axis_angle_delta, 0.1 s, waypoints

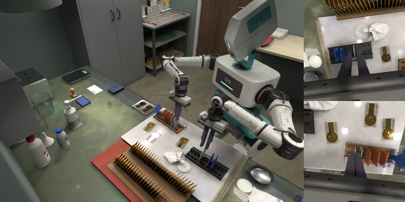R 421 -71 92, 10 4 -99, 34 -94 0, 1. L 419 210 134, 20 6 -98, 41 -91 3, 16. Base. Camera 914 750 942, -30 -74 -60, -92 40 -3

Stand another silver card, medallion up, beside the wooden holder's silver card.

right position: 0.0 0.0 0.0; rotation: 0.68 0.69 0.25 0.5; gripper: 1.3
left position: 0.0 0.0 0.0
base: 0.0 0.0 0.0
